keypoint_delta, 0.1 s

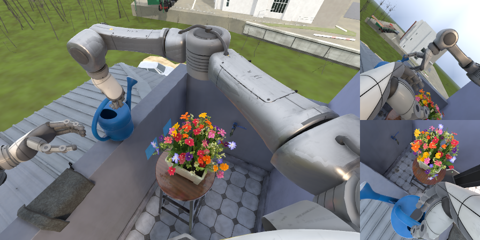R -286 423 509, -53 74 40, 69 66 -31, 42, tips 14 22 134, 25 80 136, 6 79 135, -11 81 131. L -308 387 275, 99 16 2, 2 0 -100, 45, tips 14 -20 134, 25 -81 136, 6 -81 135, -11 -81 131. Head -17 48. Camera 1597, 0 75 67, 100 0 0

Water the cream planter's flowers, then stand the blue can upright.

R498504502497496501503503499t500499500i500501500 L500500500501500495501500504t500500500i500500500m500501501r500500500
